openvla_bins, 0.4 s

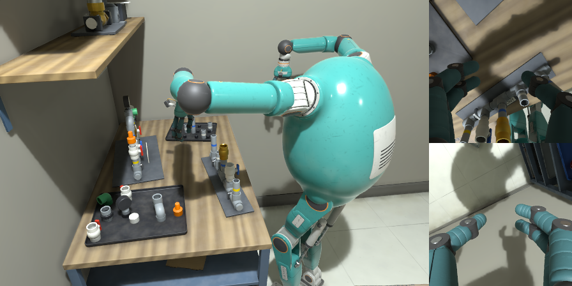R 350 -263 1555, 2 87 49, -95 -13 27, 38, tips 0 -28 145, 12 27 147, -12 27 146. L -123 -37 1183, -5 84 53, 45 -46 77, 55, tips 0 37 145, 12 -36 146, -12 -35 146. Base. Camera 745, -3 -87 -49

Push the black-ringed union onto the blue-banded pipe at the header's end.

128 128 128 128 128 128 75 128 128 128 128 128 128 128 128 128 71 159 78 131 77 115 112 128 128 128 128 128 128 128 128 128 128 128 128
